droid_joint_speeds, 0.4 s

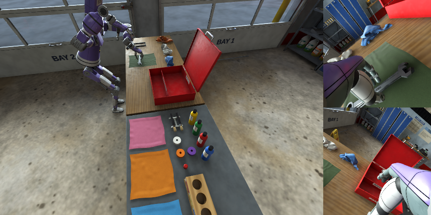R joints 32 106 35 99 104 -90 18, 409 -413 1265, 0 0 -100, 100 0 0, 96, tips 15 -12 123, 21 106 124, 4 106 125, -13 107 122. L joints 104 14 -95 108 39 -87 93, 475 -70 889, 0 0 -100, -100 8 0, 27, tips 15 -26 125, 21 -68 125, 4 -68 125, -12 -68 122. Torso joints 418. Base. Camera 578 -1569 1734, 6 64 -76, 99 -12 -2

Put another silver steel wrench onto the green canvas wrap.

[0.00, 0.00, 0.00, 0.00, 0.00, 0.00, 0.00, 0.00, 0.000, 0.000, 0.000, 0.000, 0.000, 0.000, 0.000, 0.000, 0.000, 0.000, 0.000, 0.000, 0.04, 0.02, 0.06, 0.05, 0.06, -0.05, -0.02, 0.70, -0.001, 0.002, 0.000, 0.000, -0.004, 0.000, 0.000, -0.004, 0.000, 0.000, -0.006, 0.000, 0.000, 0.000, 0.000, 0.000]
